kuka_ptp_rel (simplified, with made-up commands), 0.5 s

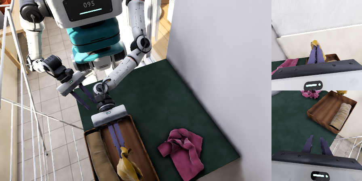R joints -4 24 -14 137 28 -84 4, 414 -143 69, 54 35 -77, 50 -87 -5, 33. L joints 59 -9 -73 55 -27 -60 86, 734 -75 187, 99 0 -17, 0 -100 0, 4. Torso joints 378. Base. Camera 897 -74 784, -54 19 -82, 38 93 -3

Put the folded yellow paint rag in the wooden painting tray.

L: PTP_REL {A1 1.61, A2 2.93, A3 -1.89, A4 3.26, A5 5.41, A6 -0.73, A7 -14.38}
L: GRIP(0.9)
